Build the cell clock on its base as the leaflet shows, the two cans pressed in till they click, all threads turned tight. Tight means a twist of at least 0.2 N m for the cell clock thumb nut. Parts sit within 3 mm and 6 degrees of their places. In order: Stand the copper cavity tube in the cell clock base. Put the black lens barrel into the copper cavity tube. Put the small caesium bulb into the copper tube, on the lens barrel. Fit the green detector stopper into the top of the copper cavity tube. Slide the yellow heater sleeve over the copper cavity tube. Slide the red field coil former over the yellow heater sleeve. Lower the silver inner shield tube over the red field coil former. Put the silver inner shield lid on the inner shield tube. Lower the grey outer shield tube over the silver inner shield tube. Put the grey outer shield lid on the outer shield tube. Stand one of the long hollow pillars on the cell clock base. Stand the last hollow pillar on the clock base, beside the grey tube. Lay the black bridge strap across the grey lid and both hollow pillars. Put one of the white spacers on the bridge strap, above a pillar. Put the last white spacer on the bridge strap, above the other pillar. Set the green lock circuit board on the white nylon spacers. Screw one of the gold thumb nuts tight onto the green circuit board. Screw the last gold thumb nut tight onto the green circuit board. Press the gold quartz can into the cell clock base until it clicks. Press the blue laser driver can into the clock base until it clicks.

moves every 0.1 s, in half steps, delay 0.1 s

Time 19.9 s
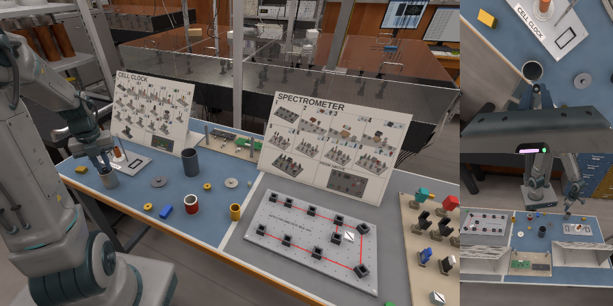C538 R390622386500600500590500544015e416513318

R443502588
R454504602
R472504611
R490506613
R505508606502498501500e482542575
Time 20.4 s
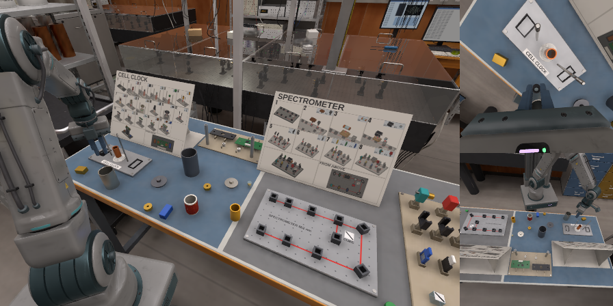C538 R380623408500600499590500544015e410519335

R511512583
R511514556
R507510528
hold
hold
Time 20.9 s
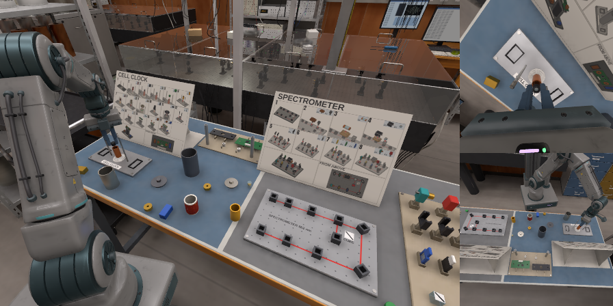C538 R382626424500600500589500545015e408527349

hold
R500510500
R500518500
R500522500
R502518501
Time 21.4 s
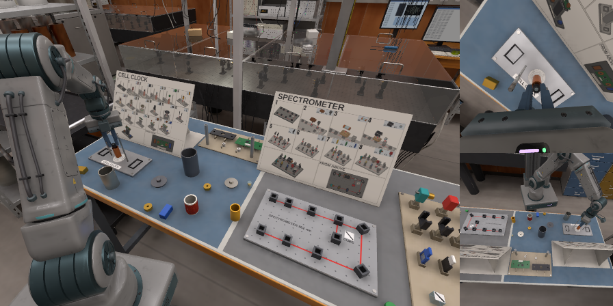C538 R382628424500600500589500545015e408528350

R502510501
hold
hold
R500500500500500500510
R500500500500500500508
hold
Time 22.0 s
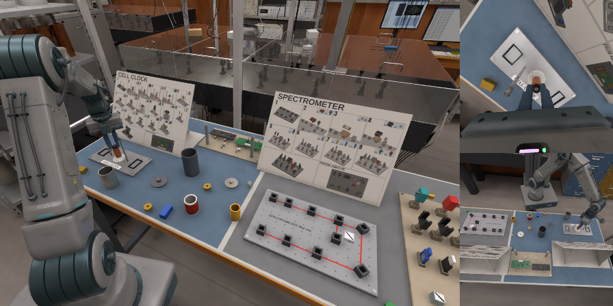C538 R382630424500600500589500545025e407528351

hold
R500496500
R500480500
R503458499
R511430496
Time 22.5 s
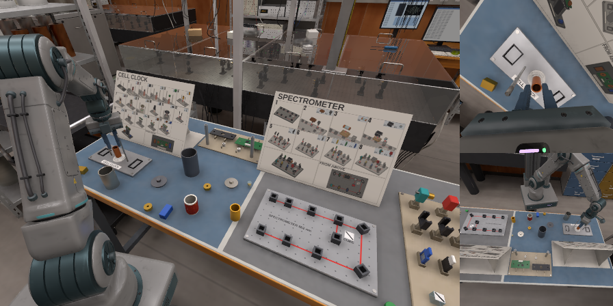C538 R382628424500600500589500545023e408527349

R521412492
R532414489
R543434485500500500509
R564464482
R585488474
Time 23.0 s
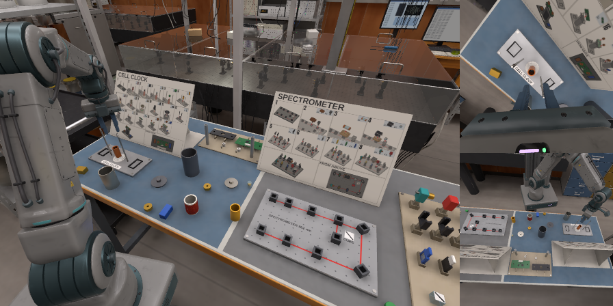C538 R388610422500600501589500545032e412522342

R601506469
R607514467
R609518468
R609518468
R609518468
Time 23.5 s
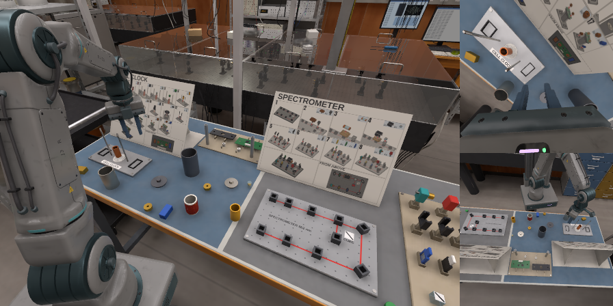C538 R413611415500600501589500545032e420517334

R609518468
R609520468
R609520468
R609520468
R609522468
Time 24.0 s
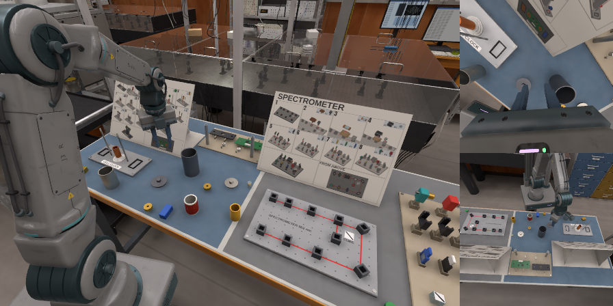C538 R443616406500600500589500545032e429516329

R609524468
R609524468
R609524468
R609526468
R608528469
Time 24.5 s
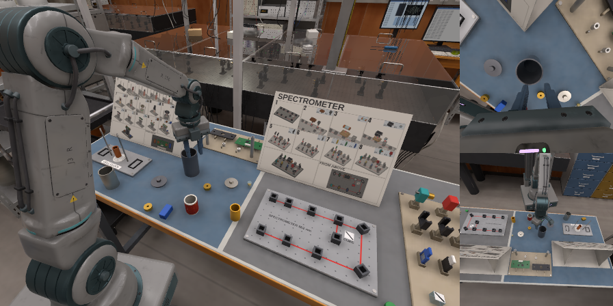C538 R471622398500600500589500545032e437518331

R606532469
R606534469
R604534468
R603536469
R596536471
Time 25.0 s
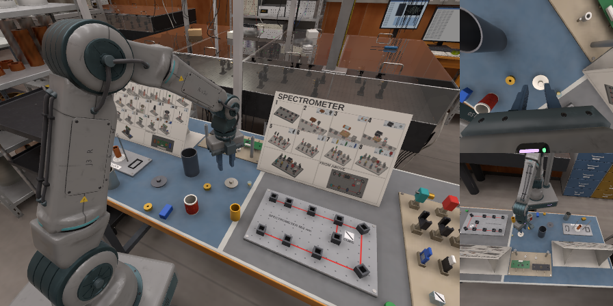C538 R498631390500600500589500545032e450523337

R575534478
R549528486
R523516493
hold
hold
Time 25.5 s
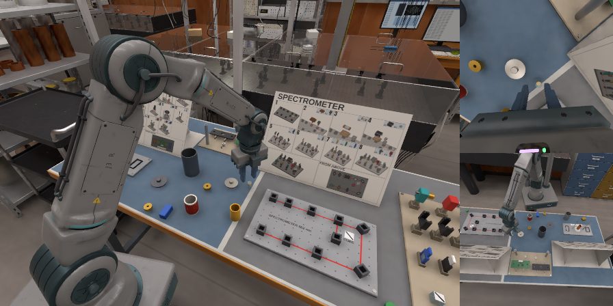C538 R512637386500600500589500545032e458527339

R497498501498500499500
hold
hold
R505512498
R510524498
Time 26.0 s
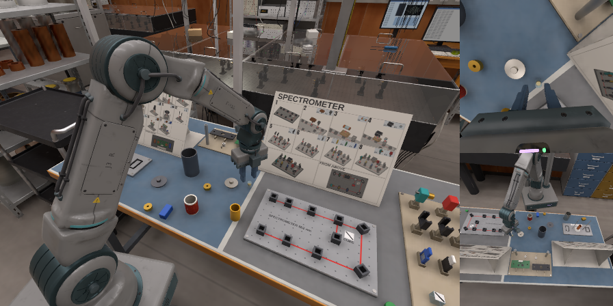C538 R512637386500600500589500545032e457527340

R507532499
R503530499e506512516
R500518500
R500508500
hold
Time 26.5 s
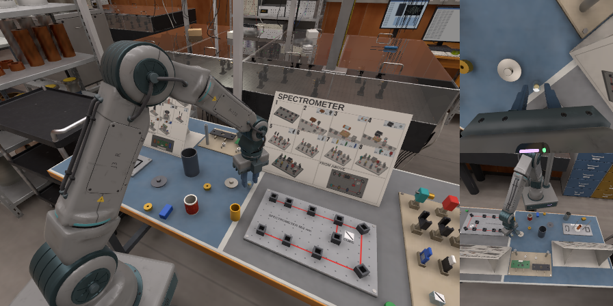C538 R514644386500600500589500545032e459530343

R498500499500500500480
hold
hold
hold
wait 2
R500480500
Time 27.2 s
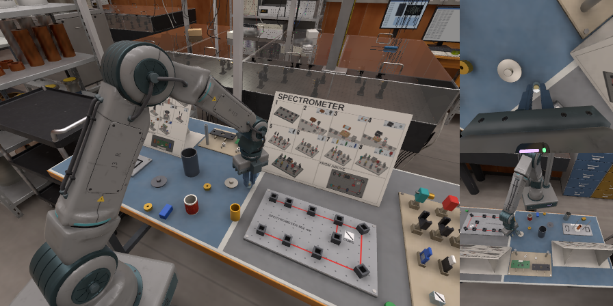C538 R513644386500600500589500545015e459530343

R497462507
R479448525
R459446549
R440448569
R431452576
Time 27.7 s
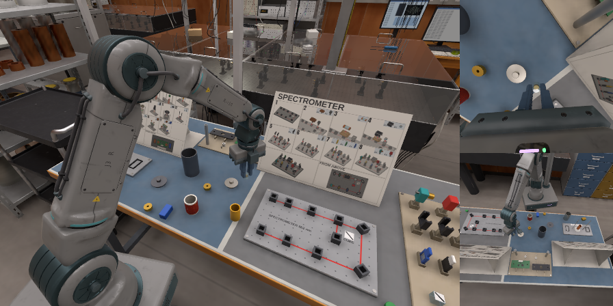C538 R508633393500600500589500545015e453526342

R425456577
R422460576
R416462573
R414462570
R410462563
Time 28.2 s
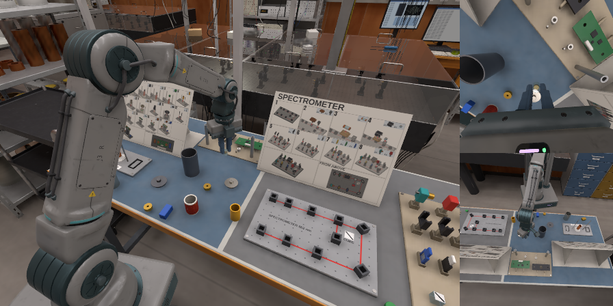C538 R490624410500600499589500545015e445526345

R407462560
R405460555
R403460549
R402464542
R401470535
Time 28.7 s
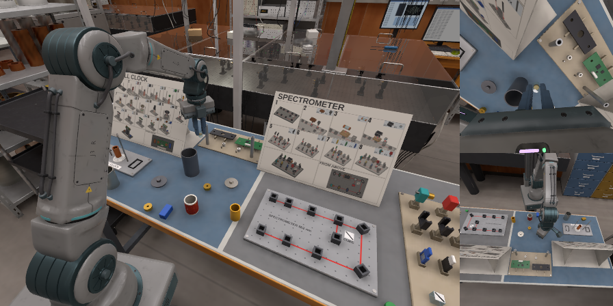C538 R464613426500600499589500545015e434525347

R404486529
R405502523
R398516518
R391520515
R386522507e454502504
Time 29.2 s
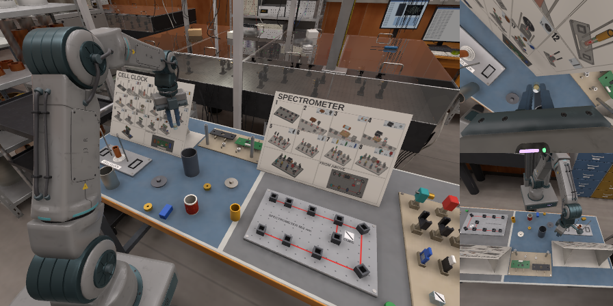C538 R441611432500600499589500545015e427525349

R386522501
R385522494
R385522490
R386522483
R388522480
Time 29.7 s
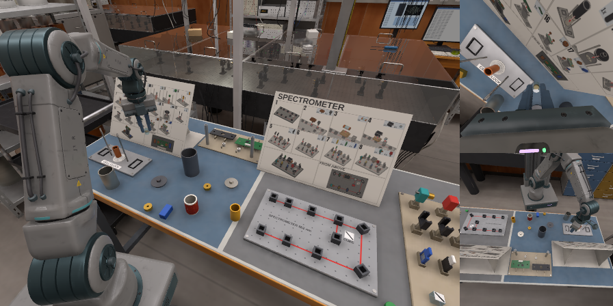C538 R412617432500600499589500545015e416526349

R391522472
R398524471
R421522476
R446520483
R473510492
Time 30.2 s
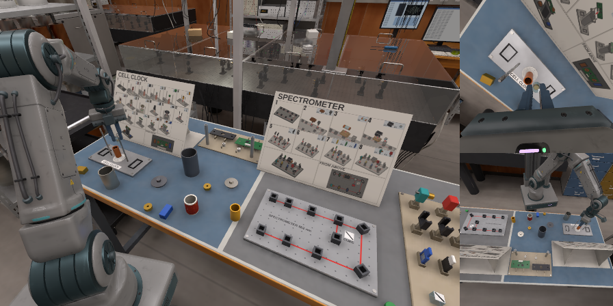C538 R384623425500600500589500545015e406527348

hold
hold
hold
R502508501
R502516501
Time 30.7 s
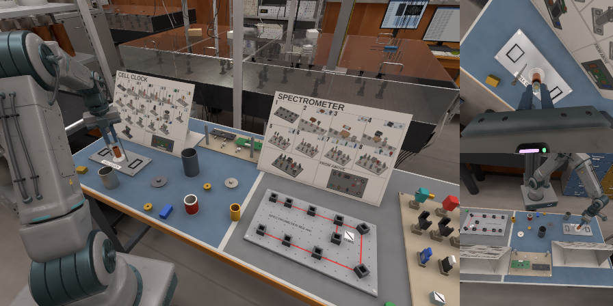C538 R382624424500600500589500545015e406527348

R502522501
R500518500
R500518500
R498518499
R498514499
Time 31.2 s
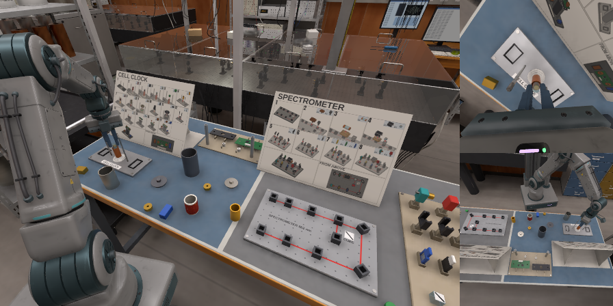C538 R382628424500600500589500545015e405528349

hold
hold
hold
R500500500500500500508
hold
